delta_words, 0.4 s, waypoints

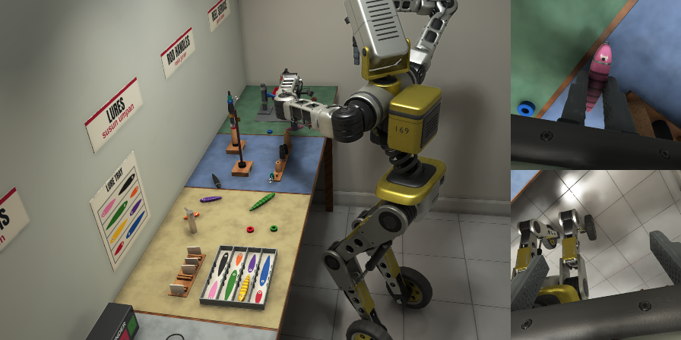R 363 704 1863, 0 100 0, 63 0 78, 110. L 71 978 1845, 0 100 0, 21 0 -98, 17. Base. Camera 1033, -5 54 84, 100 10 0

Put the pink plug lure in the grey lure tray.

R right 0 L left 6 up 74 near 53 ccw 30 close 6 B500500500
